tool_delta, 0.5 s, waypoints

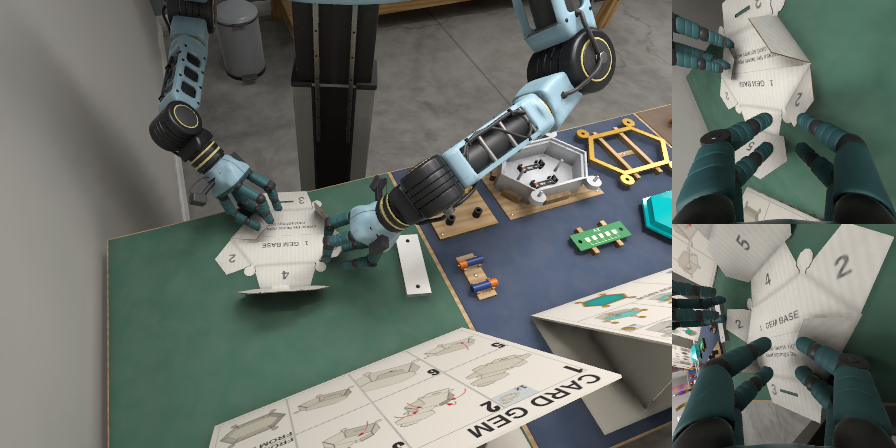R -127 623 448, 64 68 -35, -69 71 12, 24, tips 19 -20 131, 19 20 131, -19 20 131, -19 -20 131. L 14 599 353, -57 82 2, 82 57 -3, 24, tips 19 21 131, 19 -20 131, -19 -20 131, -19 21 131. Base. Camera 654, 1 82 57, 100 -2 0

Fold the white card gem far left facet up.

R500505504500500500521t500500499i500521503m500514503r500500500 L490529514500499499501t500500500i500500500m500500500r500500500 B500500500
